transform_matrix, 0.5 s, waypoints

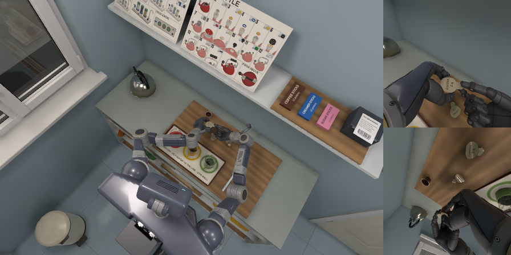R 637 102 996, 0 100 0, 0 0 -100, 2, tips 15 35 123, 16 59 124, 6 43 74, -10 40 65, -21 39 59. L 622 141 985, 60 -38 -70, -59 -81 -6, 31, tips 14 -21 124, 23 -68 126, 6 -68 125, -10 -43 56, -22 -41 51. Base. Camera -9 -112 2347, 36 22 -91, 61 -79 5
right matrix: 1.000 0.001 -0.004 0.637 0.004 -0.002 1.000 0.102 0.001 -1.000 -0.002 0.996; gripper: 0.002; thumb: 0.015 0.035 0.123; index: 0.016 0.059 0.124; middle: 0.006 0.043 0.074; ring: -0.010 0.040 0.065; little: -0.021 0.039 0.059
left matrix: 0.542 -0.589 0.599 0.622 -0.452 -0.805 -0.383 0.141 0.708 -0.063 -0.703 0.985; gripper: 0.031; thumb: 0.014 -0.021 0.124; index: 0.023 -0.068 0.126; middle: 0.006 -0.068 0.125; ring: -0.010 -0.043 0.056; little: -0.022 -0.041 0.051
base: 0.000 0.000 0.000

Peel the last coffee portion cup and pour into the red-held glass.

right matrix: 1.000 -0.001 0.006 0.637 -0.006 -0.008 1.000 0.101 -0.001 -1.000 -0.008 0.996; gripper: 0.004; thumb: 0.015 0.036 0.124; index: 0.015 0.059 0.125; middle: 0.006 0.043 0.075; ring: -0.010 0.040 0.066
left matrix: 0.538 -0.595 0.597 0.622 -0.456 -0.801 -0.388 0.141 0.709 -0.063 -0.702 0.986; gripper: 0.017; thumb: 0.017 -0.046 0.118; index: 0.022 -0.056 0.122; middle: 0.006 -0.057 0.121; ring: -0.011 -0.044 0.055
